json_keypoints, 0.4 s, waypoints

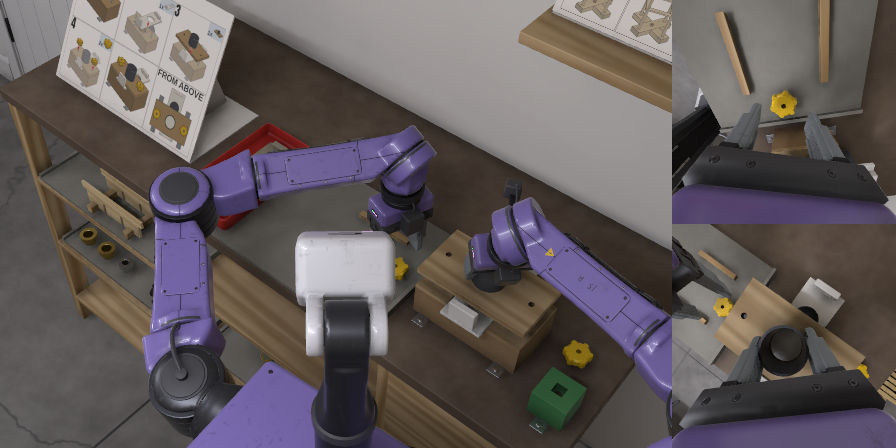R 543 64 131, 34 29 -89, 65 -76 0, 58. L 533 228 79, 0 0 -100, 90 -43 0, 62. Base. Camera -339 -262 1199, 56 39 -73, 58 -81 1
{"right": {"points": [502.1, 28.9, 238.2, 518.2, 93.7, 131.2, 568.7, 34.7, 131.3]}, "left": {"points": [533.0, 228.3, 199.2, 570.0, 210.7, 79.2, 495.7, 245.9, 79.3]}, "base": [0.0, 0.0, 0.000]}

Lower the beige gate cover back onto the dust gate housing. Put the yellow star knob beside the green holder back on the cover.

{"right": {"points": [502.0, 28.8, 224.6, 521.4, 89.8, 117.6, 565.4, 38.4, 117.7]}, "left": {"points": [532.8, 228.2, 199.3, 569.8, 210.7, 79.3, 495.6, 245.8, 79.4]}}
